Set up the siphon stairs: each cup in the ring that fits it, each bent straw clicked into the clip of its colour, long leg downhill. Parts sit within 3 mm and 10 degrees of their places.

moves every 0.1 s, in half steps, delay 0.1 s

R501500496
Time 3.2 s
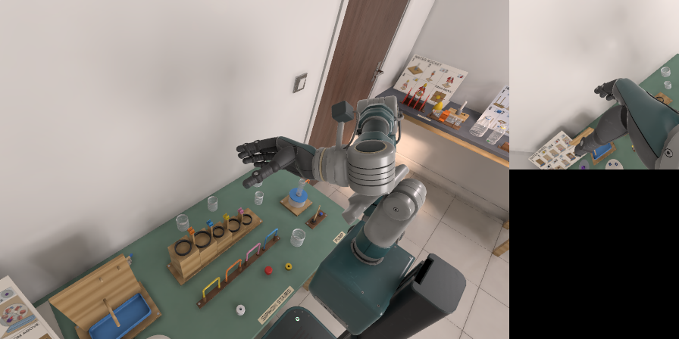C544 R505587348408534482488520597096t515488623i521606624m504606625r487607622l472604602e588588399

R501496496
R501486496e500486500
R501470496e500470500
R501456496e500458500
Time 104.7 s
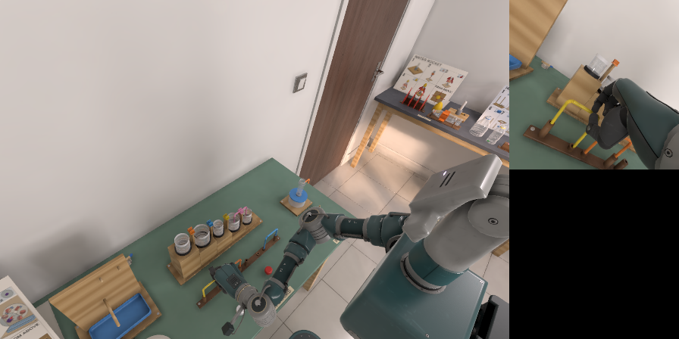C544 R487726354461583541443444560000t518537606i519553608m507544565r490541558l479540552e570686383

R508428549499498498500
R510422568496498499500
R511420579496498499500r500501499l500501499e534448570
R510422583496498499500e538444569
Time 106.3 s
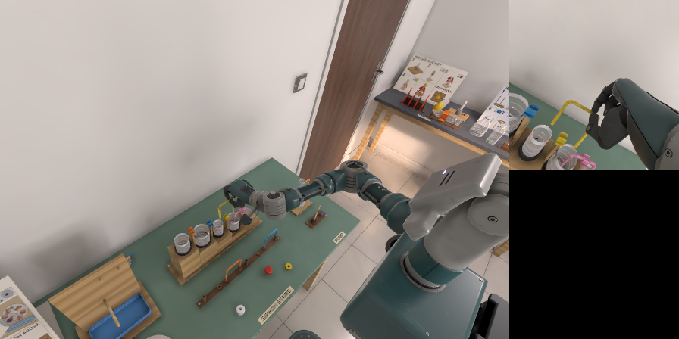C544 R495695413462587531439451562000t518537606i519553608m507545563r490542556l478542551e604661417

hold
R501498496
R501500496
R501510496502500507500
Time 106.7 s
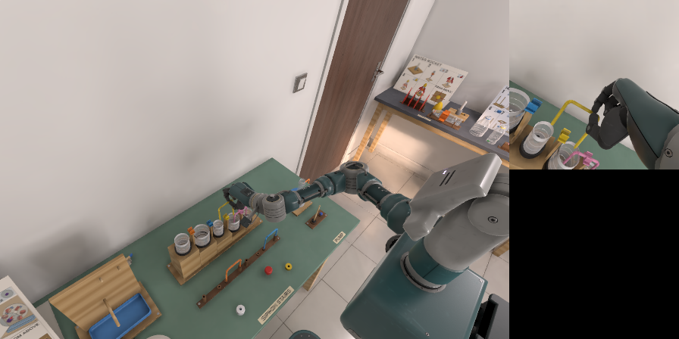C544 R495697414462587531439451562000t518537606i519553608m507545563r490542556l478542551e604661417

R503524495507498514500
R505542495507498512500
R503550497
R499554496e501522490
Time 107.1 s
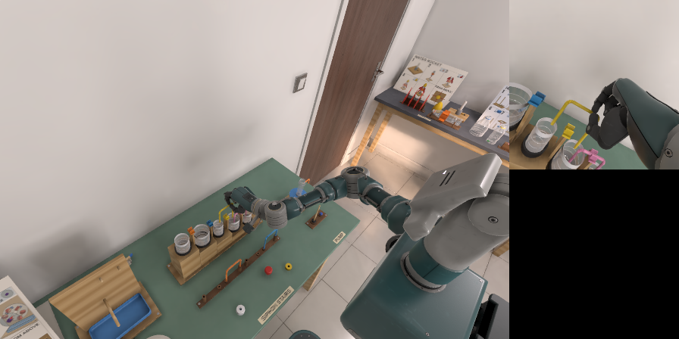C544 R496703414456583534442445560000t518537606i519553608m507545563r490542556l478542551e606666415

R499552496e500518492
R501542496
R500530498
R500520498
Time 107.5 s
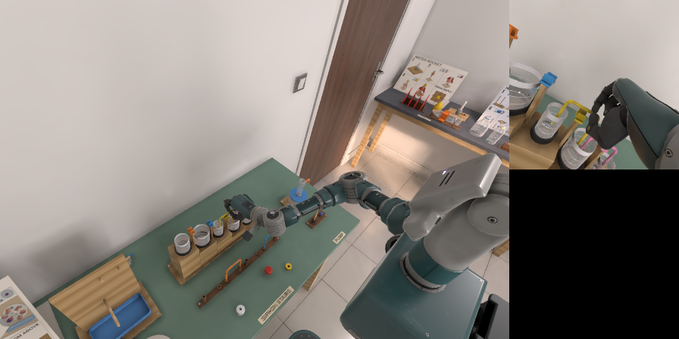C544 R496712413456583534442445560000t518537606i519553608m507545563r490542556l478542551e606670413

R500516498
R501510496
hold
hold
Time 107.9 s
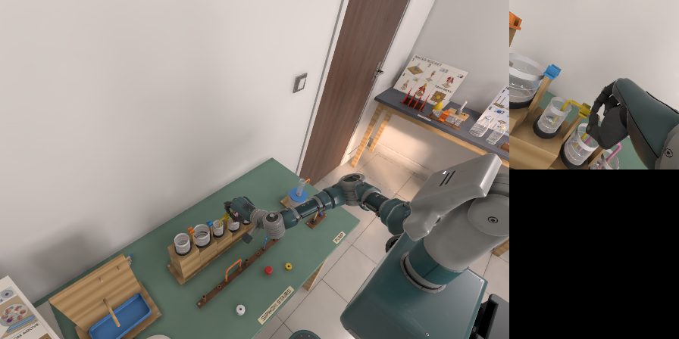C544 R496715414455583534442444560000t518537606i519553608m507545563r490542556l478542551e606672412

Rt500503499i501496498
Rt500501500i500499500
Rt500499500i500501500
Rt500498500i499502500
Rt500497500i500502500
Rt500497500i500503500
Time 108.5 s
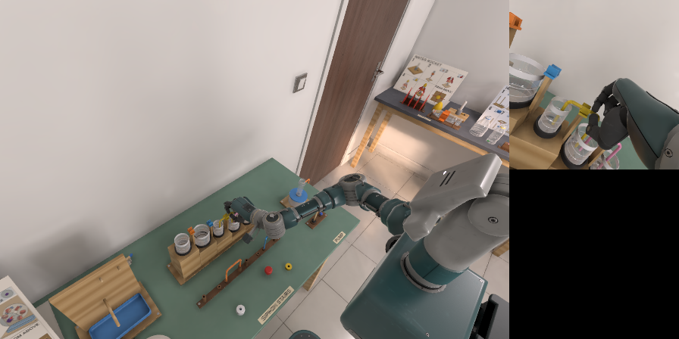C544 R496715413456583534442445560000t518536606i519554608m507545563r490542556l478542551e606672412

Rt500494500i499508500m500499503r500499502l500499502
Rt500496500m500499507r500499504l500499503
Rt500498500m500498507l501498506
Rm500500506r500499506l500499504
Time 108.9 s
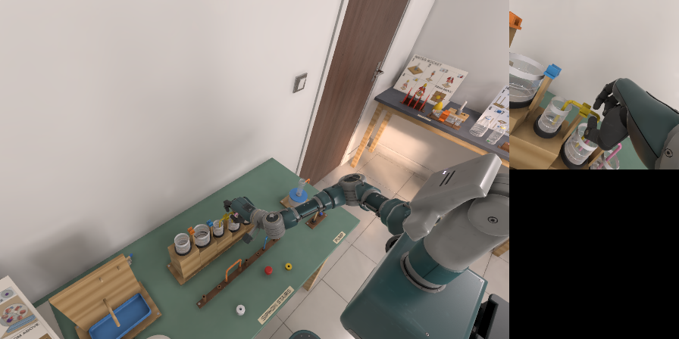C544 R496715413456583534442445560006t518531606i518562608m507543568r490541559l478541553e606672412

R499494498499498498500t499496500i499504499m500500505l500500502
R499480496496496493500i499504499r500499505l500500502
R497470497490494481500r500500502
R493474496483486463500i500502500r500500502e477434527
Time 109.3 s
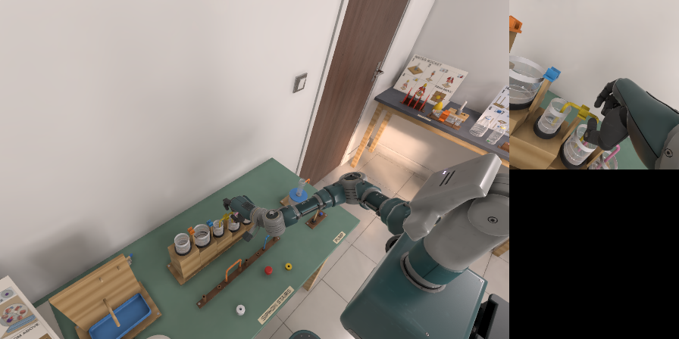C544 R496713413458585531439448560012t517528606i517566607m507543573r490540565l478540557e606671413

R489482493476472449500l501500502
R488490491476454449500
R490494489479440460500
R494496490485434469500l500499501
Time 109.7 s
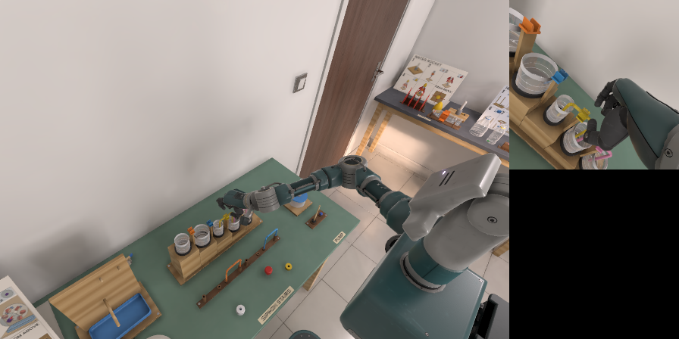C544 R494711411484598511414481547013t517527606i517567607m507543574r490540566l479540559e601656418

R494496492491432479500
R493496494497434487500e478446505
R495498497500436494500e481462501
R497498497501438496500
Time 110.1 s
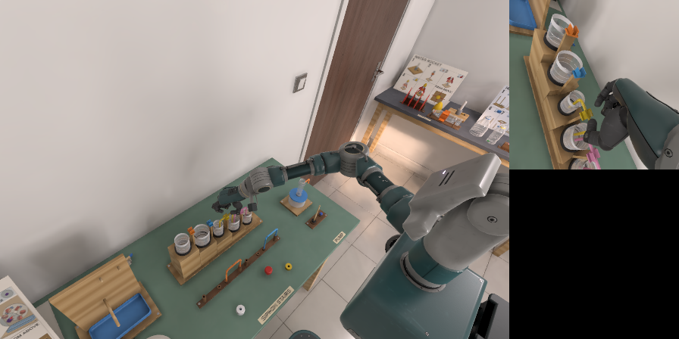C544 R494711410496600501400496503013t517527606i517567608m507543574r490540566l479539560e598644421

R499500498500436498500
R497502495501432496500
R498502493501428496500
R496506491500434498500
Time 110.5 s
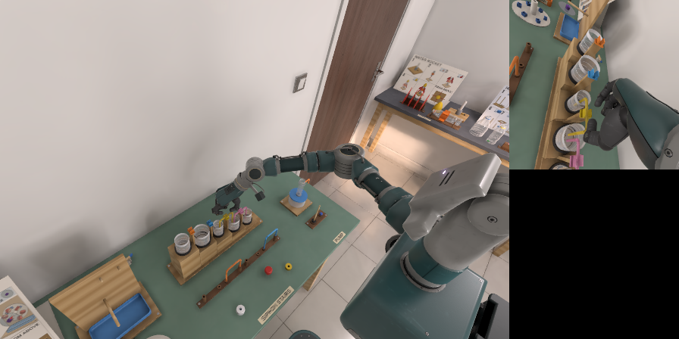C544 R493711410499600500409499458013t517527606i517567608m507543574r490540566l479539560e594645419

R498512493500450498500
R500518494500468498500
R501520496
R501522496
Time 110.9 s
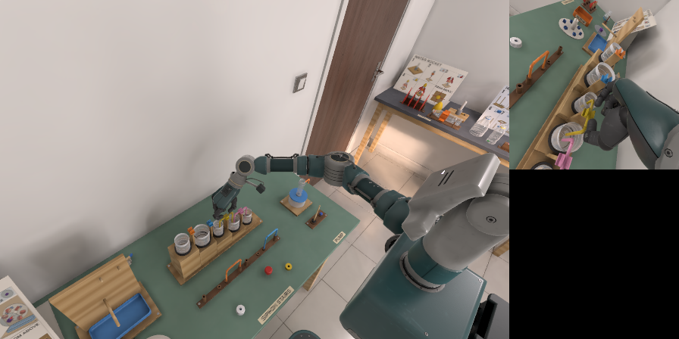C544 R492714409500600499427499431013t517527606i517567608m507543574r490540566l479539560e586651415

R500520498
R502522499t501500501
R502522499502500499500e499502498
Rt501501501
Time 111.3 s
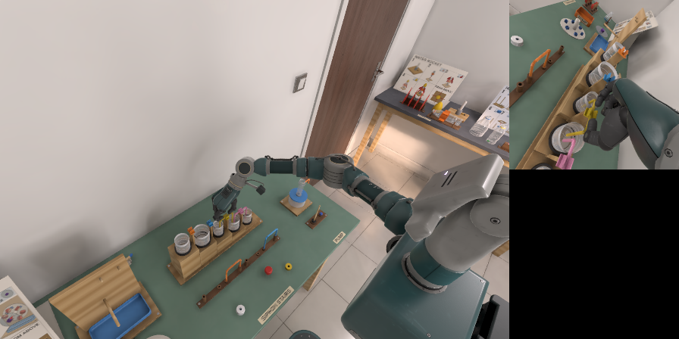C544 R492715409499600499427499431013t517527605i518567606m507543574r490540566l479539560e585652415

R502518499t501503500i500497500m500500498r500500498l500501498
Rt501506499i501495499m500500497r500500497l501500497
R502504499t500504500i500496500r500500498l501500498
R503476497500500500500t500500501i500500501m499500500r499500500l501500500
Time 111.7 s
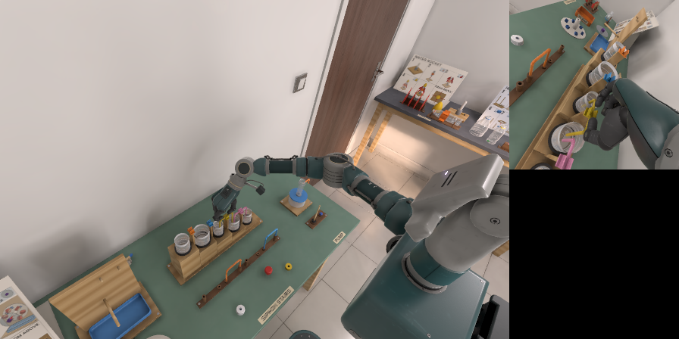C544 R492715409499600500427499431009t517530604i518565605m507543571r490540564l479539558e585651415

R514458493500492502500t500497502i500499503m500500503r500500503l500500502
R534454488500476502500t500499501i500500501r500500502
R550474484500460500500t500503499i500497499m500500499r500501499l500500499
R554488483500448500500t500500501i499500500m500500501r500500501l500500501
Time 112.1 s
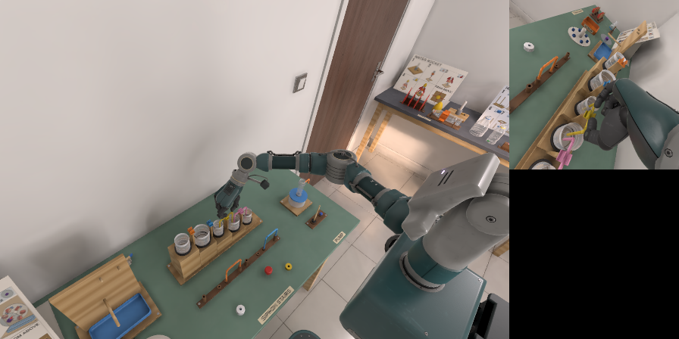C544 R497709408499600499436498424009t517529606i518564607m507543574r490540566l479539559e588649416

R554502481500440498500t500502500i500498500m500501500r500501500l501500500e499502498
R556508481500436498500t500499501i499501501m500500502r500500501l500500501e497498497
R556514481500436498500i500500501e493500496
R556516481500436498500e491504496
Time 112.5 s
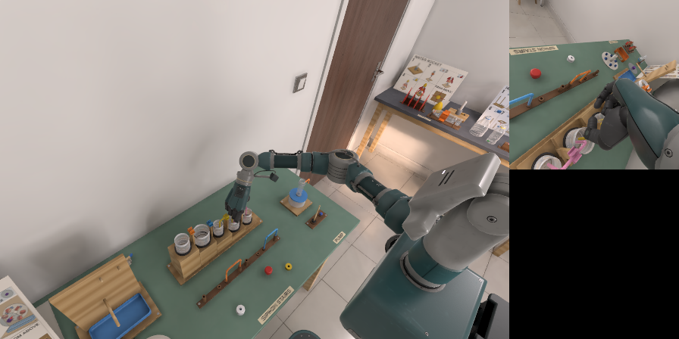C544 R508709405499600499473499404007t517531606i518564607m506543574r490541566l479539559e589649417

R554518481500436498500e491508494
R552520480502436499500e489504495
R552524480502438499500
R552526482500438498500
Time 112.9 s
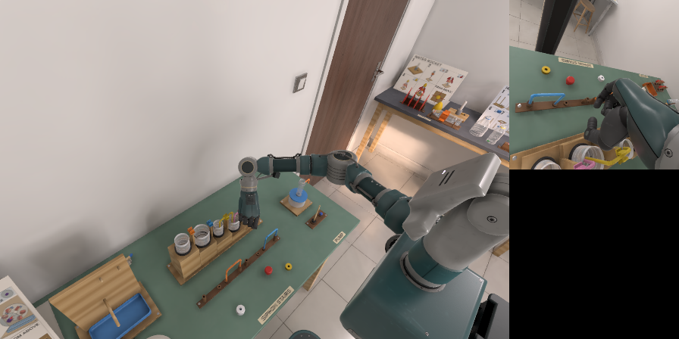C544 R519713402499600500518500402008t517530606i518564608m506543574r490540566l478539559e589650417

R551526484500438498500
R552528482500436498500
R550528484502446499500e502502500
R545526485502460500500
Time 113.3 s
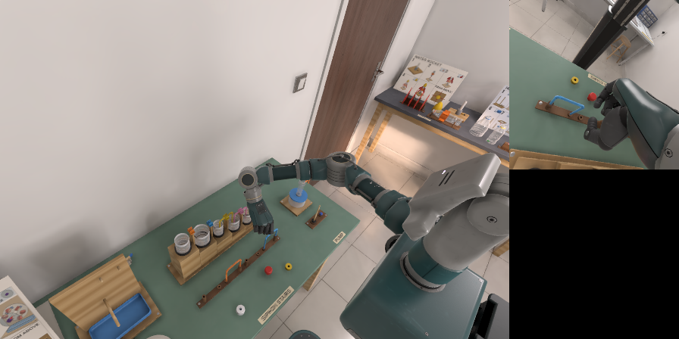C544 R530719399500600499558499419008t517530606i518564608m506543574r490540566l478539559e589652416

R534518488500478500500
R517510492500490498500
R503502497500498498500
hold
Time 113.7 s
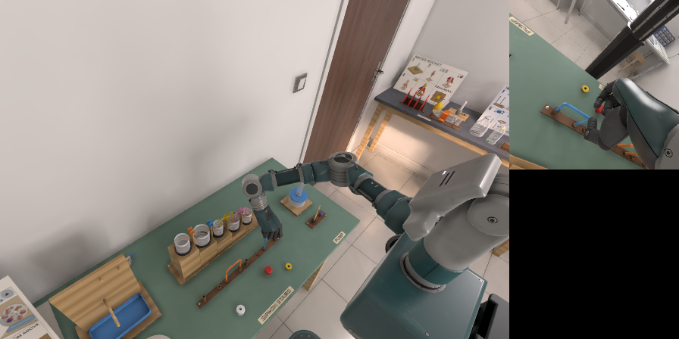C544 R536722397500600500570500428008t517530606i518564608m506543574r490540566l478539559e591652417

hold
R501518496t500501499i500498499
R501536494t501504499i501496498m500500498r500500499l501500499
R501540494t500501500i500499500m500501500r500500501l501500500
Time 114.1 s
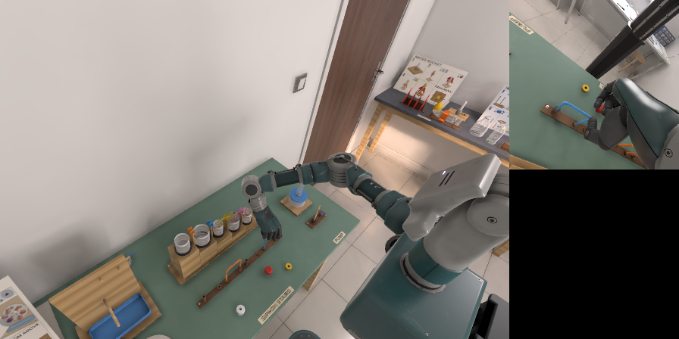C544 R536726397501600500569499428006t517531606i518562607m506543574r490540566l479539559e590654416

R501530496
R500516498m500500501r500500501l500500501
hold
hold
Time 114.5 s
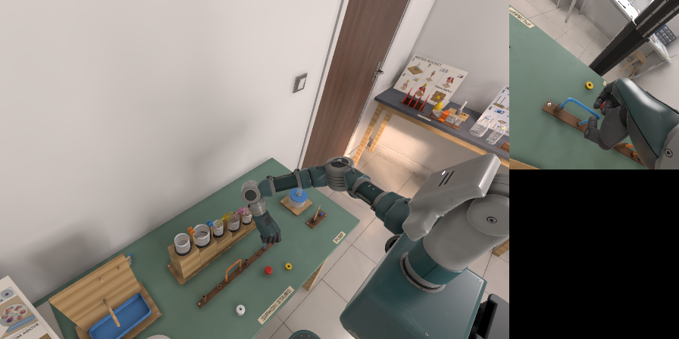C544 R536730397501600500569499428006t517531606i518563608m506544574r490540566l479539560e590656415

Rt500502500i500497500
Rt500505500i500495500
hold
Ri501495500
Ri501495500
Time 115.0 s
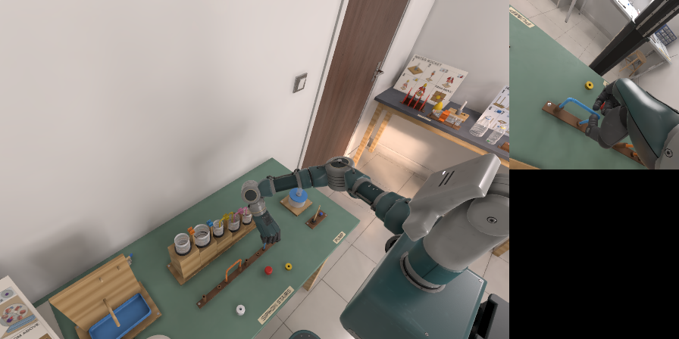C544 R536730397501600500569500428000t517536606i518558608m507543574r490540566l479539560e590656415

Rt500501500i501495500
Rt500502500i500495499
Rt500499499i500499499
Rt501502498i501497498m500500498r500500498l500500498
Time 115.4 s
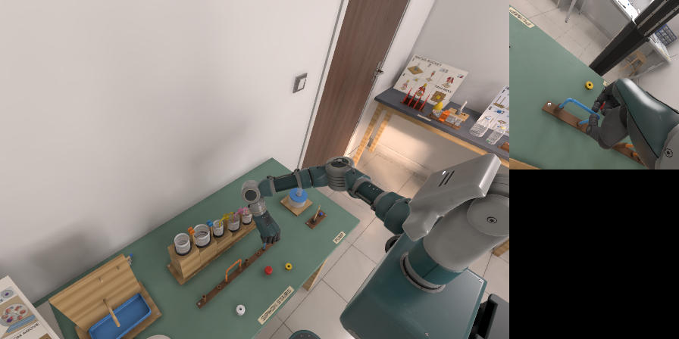C544 R536730397501600500569500428000t517536607i519554608m507543574r490540566l479539560e590656415

Rt501504497i501495497m500500497r500500497l501500497
Rt501505497m500500497
Rt501506498i501495498m500500497r500500497l501501497
Rm500500497r500500497
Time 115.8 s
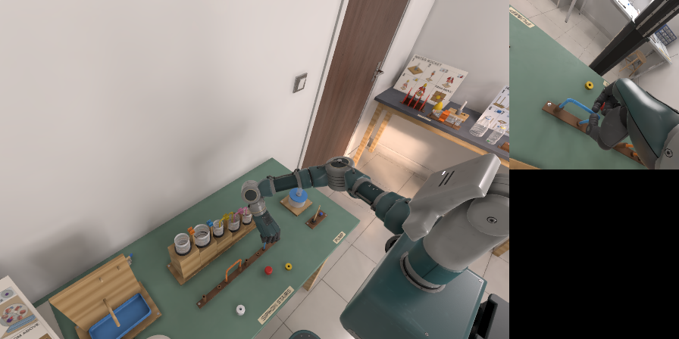C544 R536730397501600500569500428000t518537605i519553607m507543571r490540564l479539557e590656415

Ri501495497m500500497l500500498
Rt500506498i500494497m500500497r500500497l500500498
R501496496m500500497l500500498
R501476496
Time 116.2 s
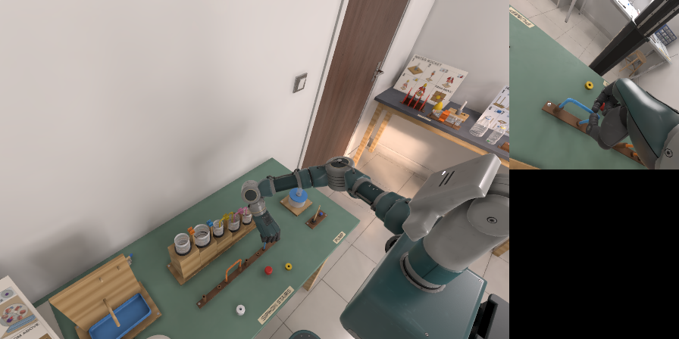C544 R536730397501600500569500428000t518537606i519553608m507543567r490540560l479540554e590656415

R499456498500504500500m500500497r500501497l500501498
R486448499502512500500e500476506
R474454498502524500500e493476504
R468460498502540500500m500501499r499501499l500501499
